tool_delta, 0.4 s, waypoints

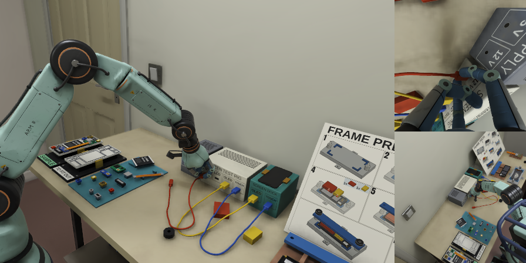R 51 516 865, 31 89 33, 60 -45 66, 19, tips 0 28 100, 12 0 140, -13 0 141. Base. Camera 565, 2 37 93, 100 -6 0

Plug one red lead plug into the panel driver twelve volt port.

R501513507500501499486t500500501i487501495m513502495 B501500500
